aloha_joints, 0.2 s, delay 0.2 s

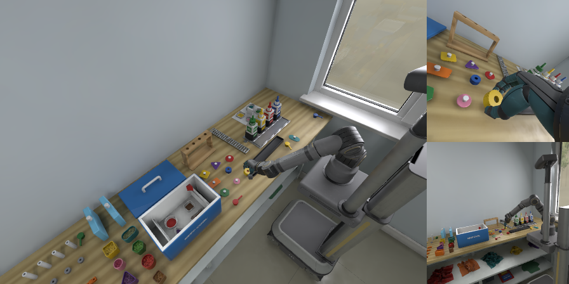R joints -85 31 -32 105 -41 43 122, 405 329 108, 20 13 -97, 86 -49 11, 32, tips 13 17 104, 20 61 105, 5 61 105. Torso joints 582. Base. Camera 30 867 1059, 52 -44 -74, -70 -71 -6
[-1.492, 0.548, -0.564, 1.825, -0.720, 0.745, 2.126, 0.39, 0.013, 0.017, 0.104, 0.020, 0.061, 0.105, 0.005, 0.061, 0.105, 0.582, 0.000, 0.000, 0.000]

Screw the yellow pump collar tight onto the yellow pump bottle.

[-1.359, 0.516, -0.714, 1.872, -0.936, 0.386, 2.124, 0.20, 0.014, 0.030, 0.101, 0.020, 0.056, 0.104, 0.005, 0.056, 0.103, 0.582, 0.000, 0.000, 0.000]
